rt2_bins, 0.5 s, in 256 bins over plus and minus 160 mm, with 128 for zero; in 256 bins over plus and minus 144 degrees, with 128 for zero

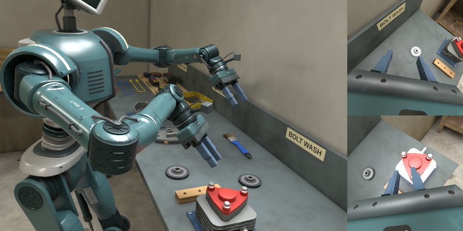R 492 -130 185, 66 -14 -74, -20 -98 1, 28. L 556 216 249, 61 -36 -71, -51 -86 -1, 60. Base. Camera 494 -891 606, -15 92 -37, 98 17 5

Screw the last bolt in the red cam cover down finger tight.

0 115 108 155 128 128 128 92 128 128 128 128 128 128 116 128 128 128
